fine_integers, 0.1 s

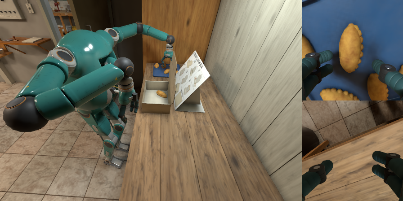R 348 -288 155, 0 0 -100, 17 99 0, 58, tips 0 -38 145, 12 37 147, -12 37 147. L 421 498 62, -2 1 -100, -98 20 2, 58, tips 0 38 145, 12 -37 147, -12 -37 147. Base. Camera 542 -701 599, -17 76 -62, 97 23 2
34782,-28804,15483,2629,31260,64,5835,0,-3831,14534,1152,3706,14653,-1151,3724,14687,42130,49830,6191,19878,-24228,-294,5780,0,3775,14536,1151,-3708,14696,-1152,-3721,14680,0,0,0

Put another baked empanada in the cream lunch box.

34788,-28804,15474,2631,31260,64,5864,0,-3847,14602,1152,3732,14656,-1151,3750,14690,42386,49307,4892,19508,-24531,-296,4987,0,3325,14536,1151,-3258,14696,-1151,-3271,14680,-3,-10,0
